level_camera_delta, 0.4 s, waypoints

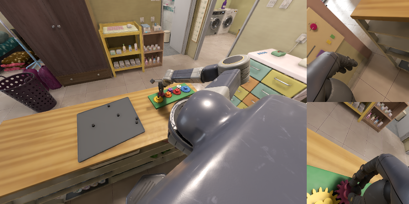R 64 555 623, 0 100 0, -17 0 99, 12, tips 16 33 124, 24 57 125, 4 63 125, -10 43 56, -22 42 51. L -494 545 -198, 0 100 -1, 98 0 -18, 96, tips 15 12 123, 21 -106 124, 4 -106 125, -13 -107 122, -28 -104 102. Base. Head -50 48. Camera 1420, 0 74 67, 100 0 0

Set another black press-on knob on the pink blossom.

R499494499500500500523t499491500i500516499m502511500r500497505l501498506 L500500500500500500500 B500500500
